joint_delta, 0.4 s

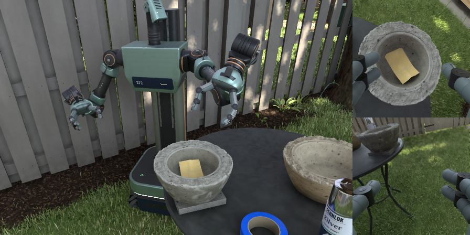R joints 8 27 127 70 -59 73, 536 -132 833, 63 75 -21, 74 -66 -15, 79, tips 0 -49 145, 12 47 147, -12 48 146. L joints 71 33 70 49 -106 88, 683 405 985, 62 -35 -71, -17 -94 31, 80, tips 0 49 145, 12 -48 147, -12 -48 146. Torso joints 428. Camera 1401 528 1330, -86 -27 -44, -28 96 -4

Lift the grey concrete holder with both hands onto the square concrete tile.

done
